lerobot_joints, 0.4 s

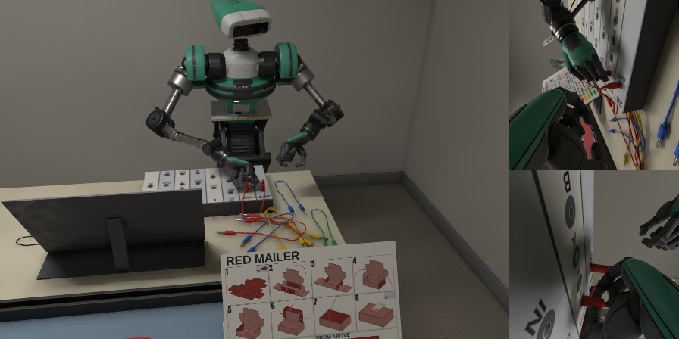R joints 42 34 -52 94 50 -25 -63, 608 -37 74, 82 6 -57, 1 99 12, 1, tips 15 35 105, 18 57 108, 6 45 63, -10 43 56, -22 41 51. L joints 40 36 -28 97 74 -57 -91, 603 126 153, 75 -12 -65, 16 99 0, 15, tips 17 -26 107, 17 -68 108, 6 -44 74, -10 -40 66, -21 -39 59. Torso joints 263. Base. Camera 2003 -190 924, -87 11 -48, 13 99 0
{"right_j1.pos": 42.4, "right_j2.pos": 34.3, "right_j3.pos": -52.3, "right_j4.pos": 93.9, "right_j5.pos": 50.3, "right_j6.pos": -25.4, "right_j7.pos": -63.5, "right_grip.pos": 1, "right_thumb_x.pos": 14.7, "right_thumb_y.pos": 35.0, "right_thumb_z.pos": 105.1, "right_index_x.pos": 18.5, "right_index_y.pos": 56.6, "right_index_z.pos": 108.1, "right_middle_x.pos": 6.2, "right_middle_y.pos": 44.6, "right_middle_z.pos": 62.9, "right_ring_x.pos": -10.0, "right_ring_y.pos": 42.9, "right_ring_z.pos": 55.5, "right_little_x.pos": -21.8, "right_little_y.pos": 41.3, "right_little_z.pos": 50.7, "left_j1.pos": 40.5, "left_j2.pos": 36.4, "left_j3.pos": -28.2, "left_j4.pos": 97.0, "left_j5.pos": 74.2, "left_j6.pos": -57.3, "left_j7.pos": -91.3, "left_grip.pos": 16, "left_thumb_x.pos": 16.9, "left_thumb_y.pos": -25.8, "left_thumb_z.pos": 106.6, "left_index_x.pos": 17.5, "left_index_y.pos": -67.9, "left_index_z.pos": 107.9, "left_middle_x.pos": 6.3, "left_middle_y.pos": -43.9, "left_middle_z.pos": 74.3, "left_ring_x.pos": -10.1, "left_ring_y.pos": -40.2, "left_ring_z.pos": 66.0, "left_little_x.pos": -21.5, "left_little_y.pos": -39.0, "left_little_z.pos": 59.5, "t1.pos": 262.8, "forward.pos": 0.0, "left.pos": 0.0, "turn_left.pos": 0.0}

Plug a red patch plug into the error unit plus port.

{"right_j1.pos": 42.5, "right_j2.pos": 34.5, "right_j3.pos": -52.4, "right_j4.pos": 94.1, "right_j5.pos": 50.2, "right_j6.pos": -26.1, "right_j7.pos": -63.2, "right_grip.pos": 0, "right_thumb_x.pos": 19.3, "right_thumb_y.pos": 51.4, "right_thumb_z.pos": 95.8, "right_index_x.pos": 22.6, "right_index_y.pos": 38.8, "right_index_z.pos": 96.3, "right_middle_x.pos": 6.3, "right_middle_y.pos": 44.6, "right_middle_z.pos": 62.8, "right_ring_x.pos": -10.2, "right_ring_y.pos": 42.7, "right_ring_z.pos": 55.5, "right_little_x.pos": -21.4, "right_little_y.pos": 41.3, "right_little_z.pos": 50.8, "left_j1.pos": 40.6, "left_j2.pos": 36.4, "left_j3.pos": -28.3, "left_j4.pos": 97.0, "left_j5.pos": 74.2, "left_j6.pos": -57.4, "left_j7.pos": -91.3, "left_grip.pos": 16, "left_thumb_x.pos": 16.7, "left_thumb_y.pos": -25.5, "left_thumb_z.pos": 106.8, "left_index_x.pos": 17.1, "left_index_y.pos": -68.3, "left_index_z.pos": 107.7, "left_middle_x.pos": 6.3, "left_middle_y.pos": -43.9, "left_middle_z.pos": 74.2, "left_ring_x.pos": -10.1, "left_ring_y.pos": -40.9, "left_ring_z.pos": 66.0, "left_little_x.pos": -21.2, "left_little_y.pos": -39.0, "left_little_z.pos": 59.6, "t1.pos": 262.5, "forward.pos": 0.1, "left.pos": -0.1, "turn_left.pos": 0.0}
